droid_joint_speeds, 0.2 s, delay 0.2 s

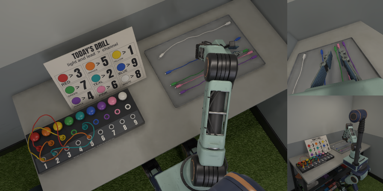R joints 30 51 -2 96 -93 47 -40, 462 -512 78, -4 -85 -53, -100 6 -1, 26. Torso joints 282. Base. Camera 88 214 1178, 31 -15 -94, -45 -89 -1

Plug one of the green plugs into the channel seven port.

[0.01, 0.04, -0.01, -0.02, -0.02, -0.01, 0.03, 0.81, 0.000, 0.000, 0.000, 0.00]
